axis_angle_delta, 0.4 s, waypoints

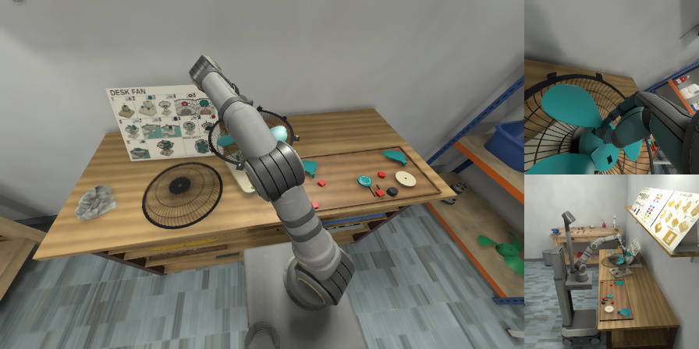R 551 131 227, -1 -1 -100, 52 -85 0, 5, tips 16 26 104, 15 49 106, 5 38 53. Base. Head -9 53. Camera 13 148 607, 60 -9 -79, -15 -99 0

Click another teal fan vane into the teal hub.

position: 0.0 -0.2 -0.5; rotation: -0.31 -0.95 0.08 6.1; gripper: 0.0; thumb: 0.1 1.6 -0.5; index: 0.1 -1.7 -0.7; middle: 0.0 0.0 0.0
base: 0.0 0.0 0.0
